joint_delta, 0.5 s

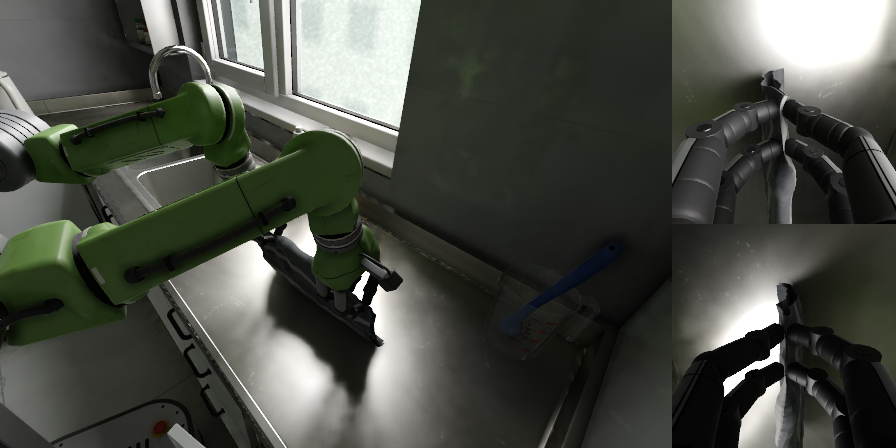R joints -2 -16 80 41 150 105 -49, 577 -165 133, 29 7 -95, -90 -31 -30, 0, tips 18 -6 147, 18 10 147, -18 9 147, -18 -7 147. L joints -25 -23 75 56 28 -118 -99, 504 53 133, 28 9 -96, 91 30 30, 0, tips 18 5 147, 18 -10 146, -18 -9 147, -18 7 147. Torso joints 754. Camera 380 -439 513, 40 71 -59, 89 -46 5

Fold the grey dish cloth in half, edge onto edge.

R536239538648593322537499t500513494i500483492m500483492r500517491 L381372439623377597575500t500488494i500517493m500519491r500482491
